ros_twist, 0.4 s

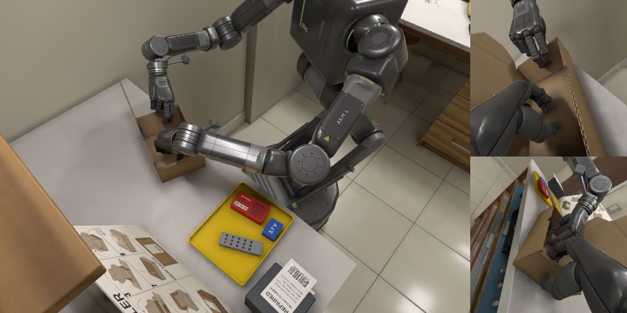R 545 -58 872, 28 22 -93, -11 97 20, 21, tips 14 32 123, 24 69 126, 7 69 126, -10 43 56, -22 42 51. L 545 88 849, 6 -5 -100, -36 93 -7, 22, tips 15 -28 124, 24 -66 126, 6 -65 125, -10 -40 66, -21 -39 59. Base. Camera 572 712 1664, -20 -55 -81, -94 33 1

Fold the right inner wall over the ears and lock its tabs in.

right_twist: {linear: {x: -0.001, y: 0.013, z: -0.007}, angular: {x: -0.61, y: -0.07, z: 0.00}}
right_gripper: {position: 0.025}
right_thumb: {thumb_x: 0.001, thumb_y: -0.003, thumb_z: 0.000}
right_index: {index_x: -0.001, index_y: 0.006, index_z: 0.000}
right_middle: {middle_x: 0.000, middle_y: 0.003, middle_z: 0.000}
right_ring: {ring_x: 0.000, ring_y: 0.000, ring_z: 0.000}
right_little: {little_x: 0.000, little_y: 0.000, little_z: 0.000}
left_twist: {linear: {x: 0.000, y: 0.000, z: 0.000}, angular: {x: 0.00, y: 0.00, z: 0.00}}
left_gripper: {position: 0.024}
left_thumb: {thumb_x: 0.000, thumb_y: 0.000, thumb_z: 0.000}
left_index: {index_x: 0.000, index_y: 0.000, index_z: 0.000}
left_middle: {middle_x: 0.000, middle_y: 0.000, middle_z: 0.000}
left_ring: {ring_x: 0.000, ring_y: 0.000, ring_z: 0.000}
left_little: {little_x: 0.000, little_y: 0.000, little_z: 0.000}
cmd_vel: {linear: {x: 0.000, y: 0.000}, angular: {z: 0.000}}
